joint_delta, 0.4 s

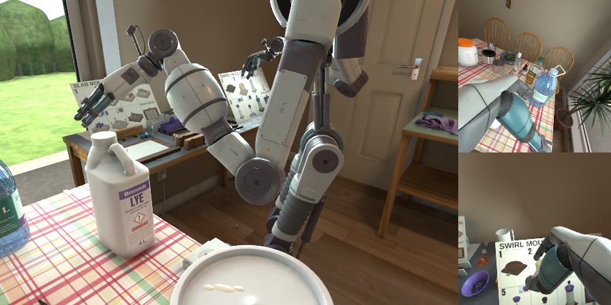R joints -30 30 61 115 59 -61 32, 317 -736 1020, 46 26 -85, 60 -80 8, 25, tips 21 26 153, 22 90 155, 8 54 93. L joints 15 17 -9 135 -20 -105 111, 576 302 1080, 74 -13 -67, -1 -98 17, 119, tips 21 14 152, 30 -130 154, 6 -130 154. Torso joints 568. Base. Camera 43 1050 1304, 19 -90 -40, -98 -21 1

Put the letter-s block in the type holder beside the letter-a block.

R589525418580306434701499t500499499i500499500m500500500 L500500500500501501500500t500500500i500500500m500500500 B500500500
